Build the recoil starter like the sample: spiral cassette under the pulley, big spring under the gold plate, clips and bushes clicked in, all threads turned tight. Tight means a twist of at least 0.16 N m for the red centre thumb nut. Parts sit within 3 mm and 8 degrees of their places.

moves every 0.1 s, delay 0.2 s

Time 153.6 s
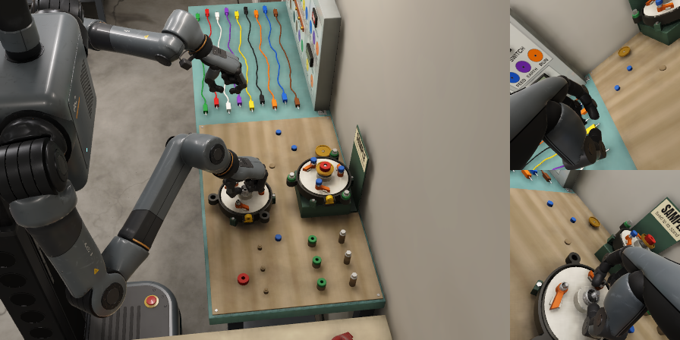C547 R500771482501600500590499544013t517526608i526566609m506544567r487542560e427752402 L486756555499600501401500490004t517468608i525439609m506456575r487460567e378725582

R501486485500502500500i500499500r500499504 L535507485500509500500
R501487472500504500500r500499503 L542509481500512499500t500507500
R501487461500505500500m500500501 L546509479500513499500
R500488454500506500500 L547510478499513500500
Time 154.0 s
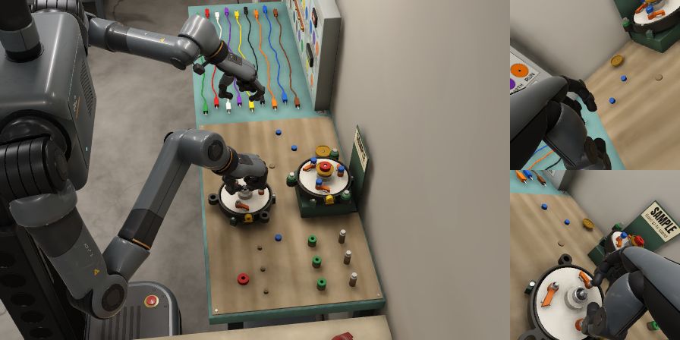C547 R500765478501600500591499542012t517526608i526566609m506544574r487541565e428751401 L498758550499600501400499501026t517483609i527424609m506456575r487460567e389727583

R501489451500507500500 L547511478499513500500
R501490450499507501500 L547511479500513499500
R501491451499507501500 L547512479500513499500
R501492450500507500500 L548513479499512499500
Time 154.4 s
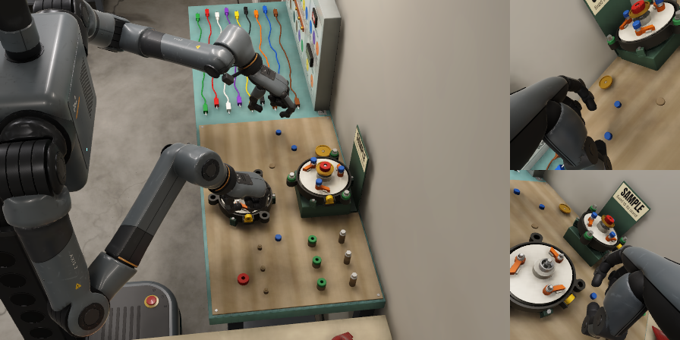C547 R501760461502600500594498534012t518526608i526566609m506543574r487540566e421750392 L516762542499600500402499517028t517485608i527423609m506456575r487460567e411729582

R501492450500507500500 L547513479499512499500
R501493450499507500500 L545514480500512499500
R501494450499507500500 L542516482500512499500
R500496451500507500500 L533517485500509499500
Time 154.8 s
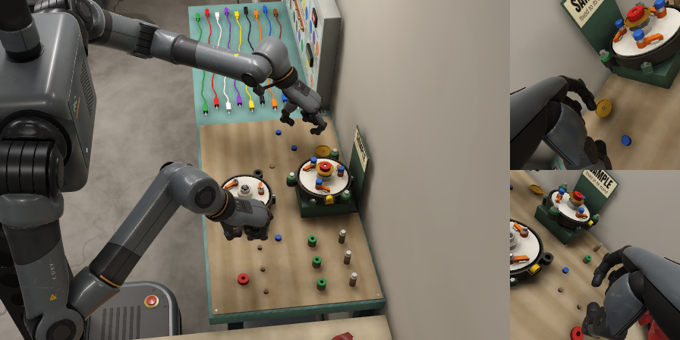C547 R501756437501600500597499523012t518526608i526566609m506543575r487540566e412747383 L539768533499600500407499537028t517485608i527423609m506456575r487460567e431729574

R500497454500507500500 L520516491500506499500
R500499462499506500500 L509512495
R500502474499504500500 L503506499
R500504485
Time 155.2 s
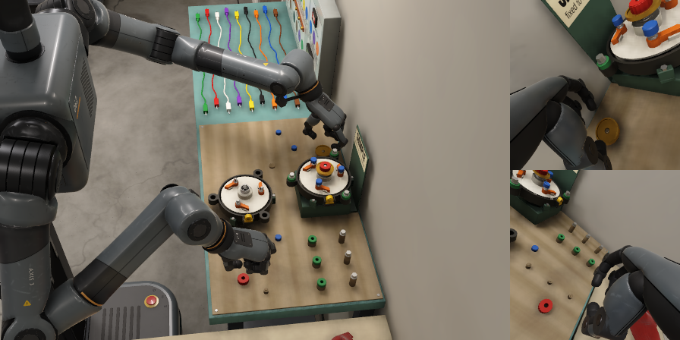C547 R502755416501600500599499513012t518526608i526566609m506543575r487540566e403744378 L551775528499600501412499548028t517485608i527423609m506456575r487460567e444726566

R500503494500501500500
hold
hold
hold
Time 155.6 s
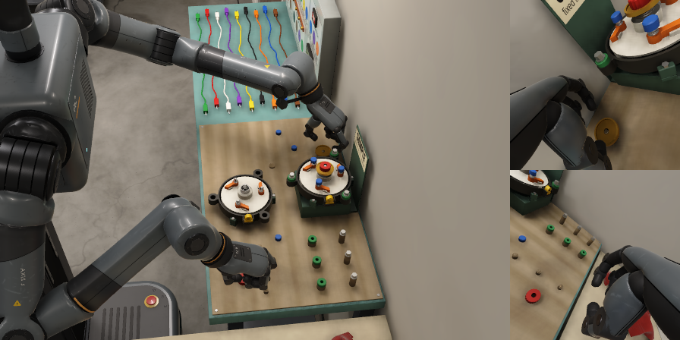C547 R502756411501600500599499511012t518526608i526566609m506543575r487540566e400743377 L551776528500600500412500548028t517485608i527423609m506456575r487460567e445727565

L499508500
L499515500
L499516500
L500511500
L499506499
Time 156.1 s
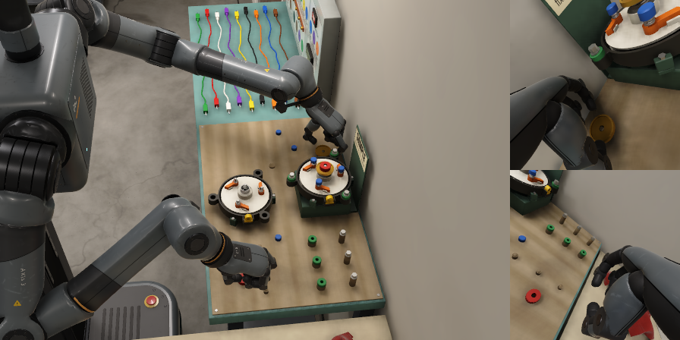C547 R502756411501600500599499511012t518526608i526566609m506543575r487540566e400743377 L551780528500600500412500548028t517485608i527423609m506456575r487460567e445728564

hold
L500500500
Lt500497500i500503500
Lt500495500i500505500
Li500505500
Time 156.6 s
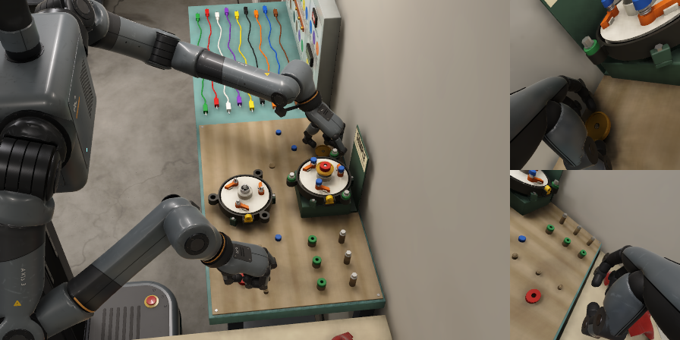C547 R502756411501600500599499511012t518526608i526566609m506543575r487540566e400743377 L551782528500600500412500548028t517485608i527423609m506456575r487460567e445728563

Lt500496500i500505500
Lt500502500i500503500
Lt500499499i500503498m500500499r500500499
Lt500498499i500503498m500500497r500500498
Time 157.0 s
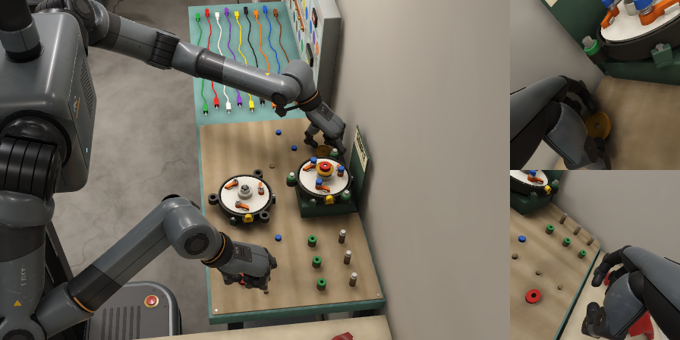C547 R502756411501600500599499511012t518526608i526566609m506543575r487540566e400743377 L551782528500600500412500548022t517481608i526428609m506456575r487460567e445728563

Lt501495499i500503499r500500497
Li500504499m500500497r500500497
Lt501495499i500505499m500500497r500500497
Lt501494499i500506499m500500497
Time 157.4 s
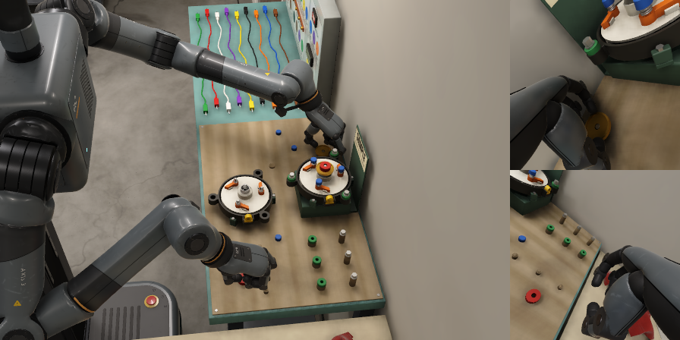C547 R502756411501600500599499511012t518526608i526566609m506543575r487540566e400743377 L551782528500600500412500548021t517481608i526429608m506456572r487460565e445728563

L500500500i500507498m500500497r500499498
L500494500t501493498m500500497r500499498
L499486500
L496472497t501491497i499509497m500499498r500499498
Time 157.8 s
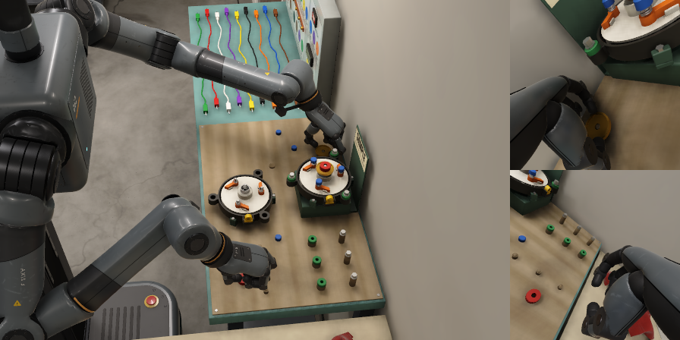C547 R502756411501600500599499511012t518526608i526566609m506543575r487540566e400743377 L551782528500600500412500548021t517480608i526429609m506456569r487460562e445728563

L492461493m500499498r500499497
L483458487t501494498i500506498m500499498
L474462479i499507497m500500498r500499498
L467470473t501493498i499508497m500500498
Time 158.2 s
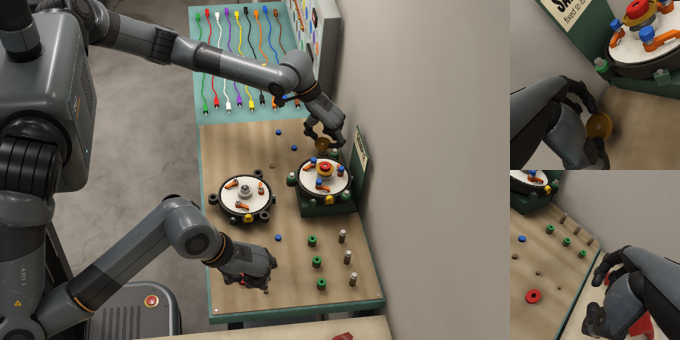C547 R502756411501600500599499511012t518526608i526566609m506543575r487540566e400743377 L549771527500600500412500548021t517480608i526429609m506455566r487458559e444727566

L463477469t501492498i499509497
L461485467t502491497i499510496r500500499
L460490466t502490497
L459494465
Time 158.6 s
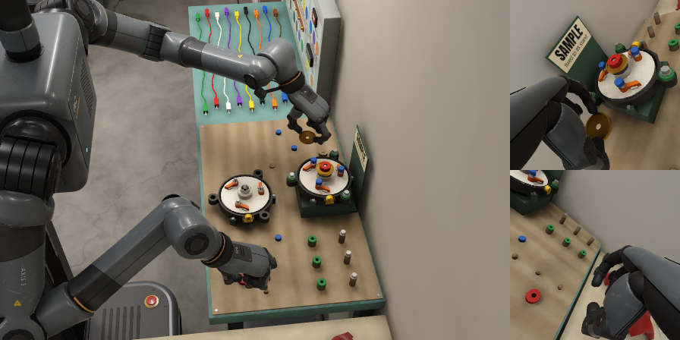C547 R502756411501600500599499511012t518526608i526566609m506543575r487540566e400743377 L536758516501600501412500548021t516480608i526429609m506455564r486457557e438728570

L459498465
L459503465
L460507466
L462512468
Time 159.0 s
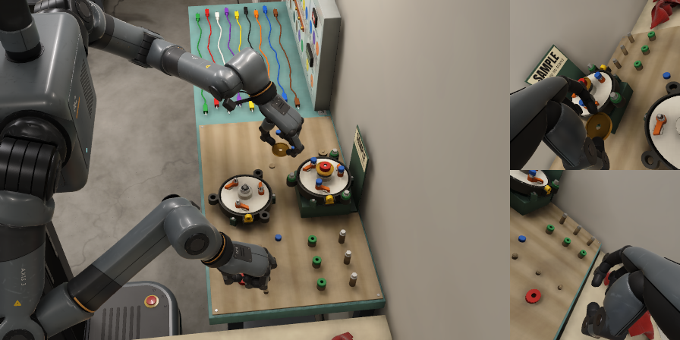C547 R502756411501600500599499511012t518526608i526566609m506543575r487540566e400743377 L519755501500600501412500548021t516480608i526429609m506455564r486457556e432733569

L467517472
L478519482
L489518491
L496512497t502492498i499509497
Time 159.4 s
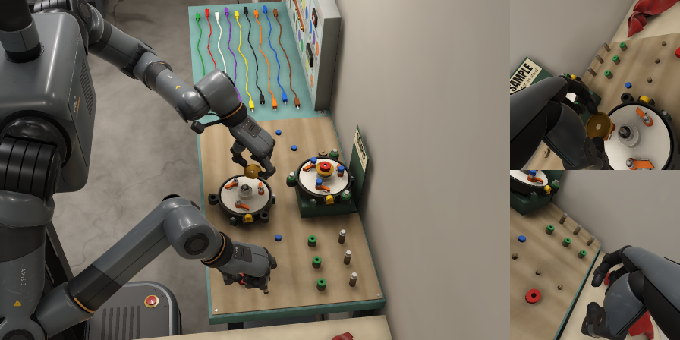C547 R502756411501600500599499511012t518526608i526566609m506543575r487540566e400743377 L503761487500600501412500548021t516480608i526429609m506455564r486457556e427739565

Lt502495499i500506498
L500500500t502496499
hold
L500499500499500501500
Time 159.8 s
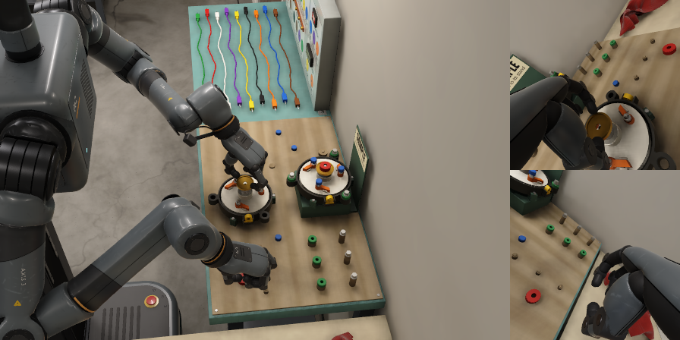C547 R502756411501600500599499511012t518526608i526566609m506543575r487540566e400743377 L500766485500600501412499548021t517480608i526429609m506455564r486457556e424740564

L501500501496500503500m500500501r500500501
L501502501494500504500
L501505501496500503500
L500506501
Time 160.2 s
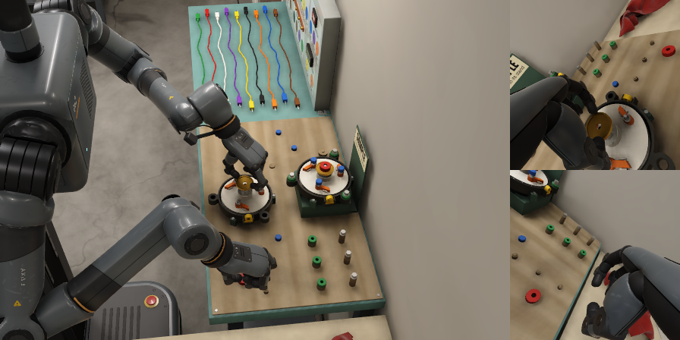C547 R502756411501600500599499511012t518526608i526566609m506543575r487540566e400743377 L500766485498600498412499548021t517480608i526429609m506455564r486457557e424740564

hold
hold
L500500500
hold
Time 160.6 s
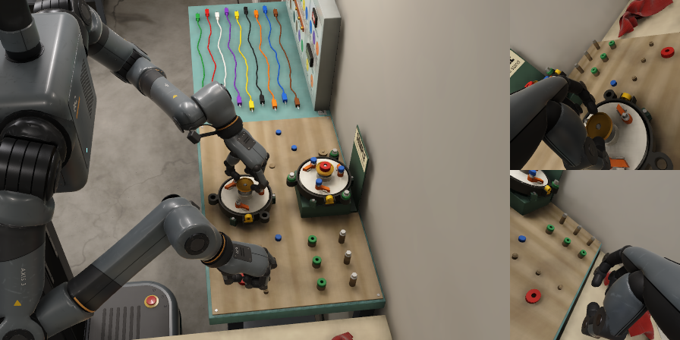C547 R502756411501600500599499511012t518526608i526566609m506543575r487540566e400743377 L500768485495600495412498548021t517480608i526429609m506455564r486457557e423740565

L500501500
L500504500
L499507500
L499506500
L500502500
hold
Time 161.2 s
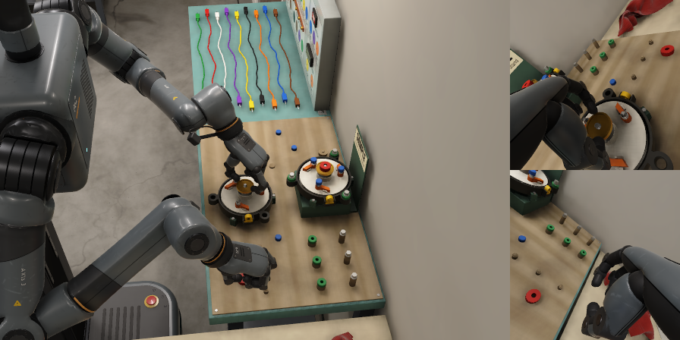C547 R502756411501600500599499511012t518526608i526566609m506543575r487540566e400743377 L500769485495600495412498548021t517480608i526429609m506455564r486457557e422741565

Li500505498
Lt500496499i499504499
Lt500499500i500501500
Lt500501500i500499500
Lt500502500i500498500
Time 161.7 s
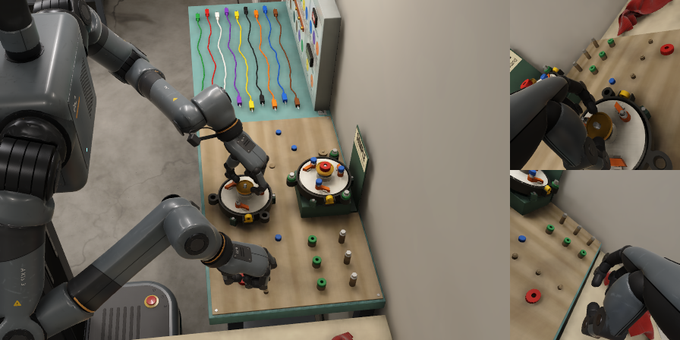C547 R502756411501600500599499511012t518526608i526566609m506543575r487540566e400743377 L500770485495600495412498548021t517480608i526429609m506455564r486457557e422741564

Lt500503500i500497500
Li500496500m500501503r500501503
L500500500m500501507r500502506
Lt500500499m500501507r500502507
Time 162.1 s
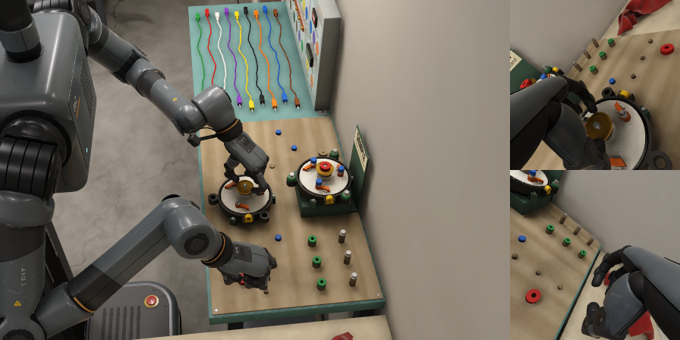C547 R502756411501600500599499511012t518526608i526566609m506543575r487540566e400743377 L500770485495600495412498548024t517482608i526427609m506455565r486457557e422741564

L500499500m500500506r500501505
L500493500m500500504r500500503
L501487501t500497500i500503500m500500503r500500502
L506487508t500491500i499505499
